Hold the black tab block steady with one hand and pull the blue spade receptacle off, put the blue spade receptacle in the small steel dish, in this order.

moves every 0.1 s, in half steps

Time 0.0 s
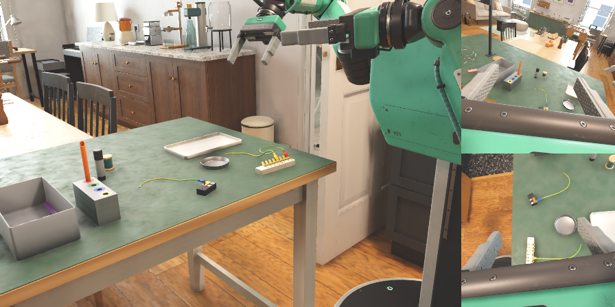C519 R507536530455574450430504571110e582503636 L526510428414508550549494587110e604587366

R503498500500500500488 L503498500500500500490
R496500498500504497500 L501506504499500498500
R484502495498508491477 L495516514496500495482
R476516485496516485500 L486538528494500492500
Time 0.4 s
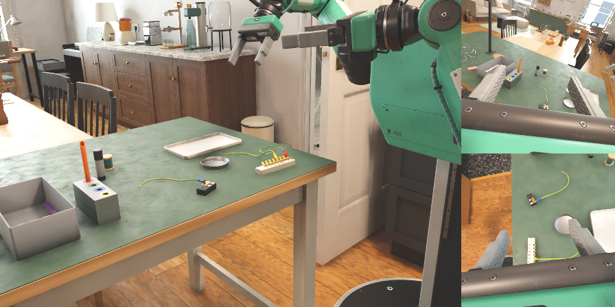C519 R505536530456576452433508574086e580502635 L525513430414511549549494587091e603587366

R475538474494522479488 L475562546492500489491
R476552468494526475500 L469578558490502487500
R472554466494528475488 L467582562489502486490
R469550468494528475500 L470582563489500486500
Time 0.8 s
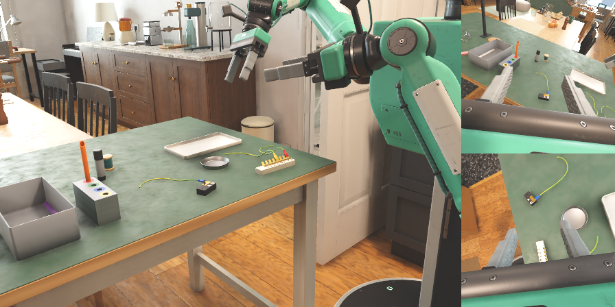C519 R499547523461581457451521584062e566493629 L517529442416523549549496587072e600591371

R468548467494528475488 L470582563489500486500
R468548467495528474500 L468582561491500484500
R466548468495528474488 L468582561491502484500
R468548467492526473500 L470582560489502486500
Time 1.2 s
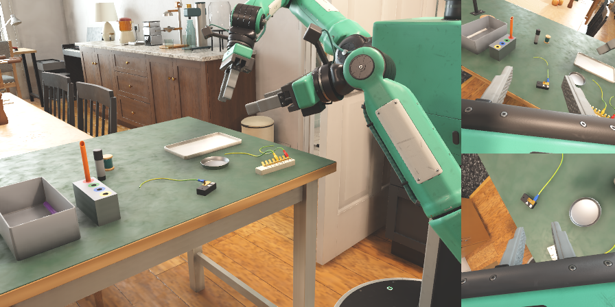C519 R491558516470587461474532591038e548490621 L509547455419535547549496587072e596595379

R468546467494526475488 L470580560489500486500
R469548468494528475500 L468580561489500486500
R470548467494528475500 L468580561489500486500
R470550467494528475500 L470582560489502486500
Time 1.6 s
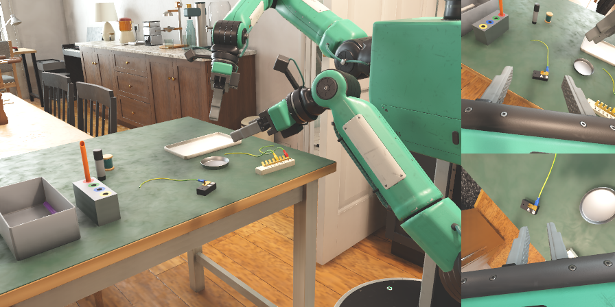C519 R484569509479590462499539592026e534488612 L502564467423547544549498587072e591598387

R472550466494528475500 L470582560489502486500
R476552468494526475500 L468582557489500486500
R478554471494526475500 L466582555491500484500
R484550475492528473500 L469576546491500484500
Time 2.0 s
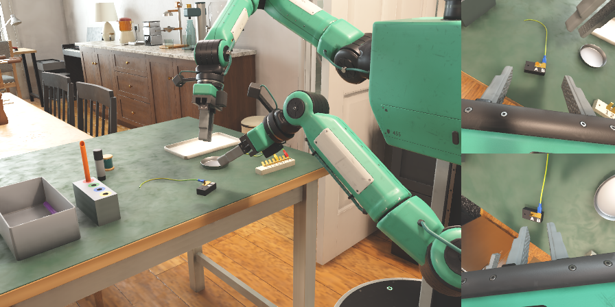C519 R479581503489592462525540588026e521488601 L494582479430558540549499587072e586600397

R492542479491528474500 L475564534489500486500
R499530486494524479500 L483544520490500487500
R504518492495518484500 L491528512493502490500
R505508496497510490500 L497514502
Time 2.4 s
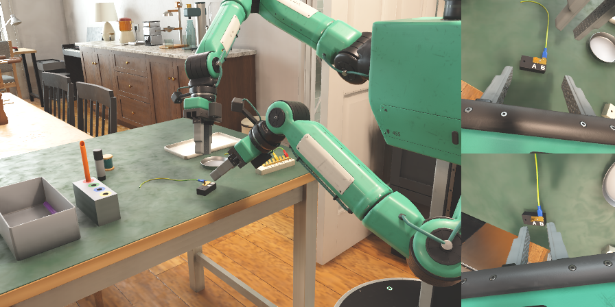C519 R478587500497591459544538581026e516491596 L490591483435567537549500587072e582598402

L500504500499500498500
R504498499500502500500
hold
hold
